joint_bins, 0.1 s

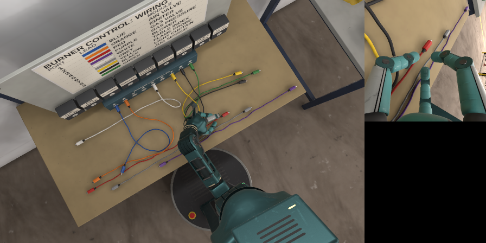R joints -5 -14 116 -30 -72 145, 344 -142 52, -7 -77 -63, -89 -24 39, 25, tips 0 -21 153, 18 11 152, -18 10 153. Torso joints 727. Base. Camera 269 62 1281, 11 -6 -99, -51 -86 0

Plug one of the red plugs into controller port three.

128 128 128 128 128 128 44 128 128 128 128 128 128 128 128 128 128 128 128 128
